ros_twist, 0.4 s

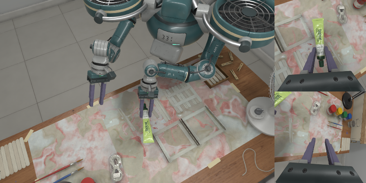R 479 -226 940, 55 -2 -83, 64 -63 44, 34. L 425 -29 838, 45 5 -89, 39 -91 14, 29. Camera 829 73 1670, -52 -18 -84, -30 96 -2

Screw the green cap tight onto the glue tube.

right_twist: {linear: {x: 0.003, y: -0.009, z: -0.001}, angular: {x: -0.03, y: 0.01, z: 0.01}}
right_gripper: {position: 0.034}
left_twist: {linear: {x: -0.018, y: -0.008, z: -0.125}, angular: {x: 0.28, y: -0.02, z: -0.27}}
left_gripper: {position: 0.026}
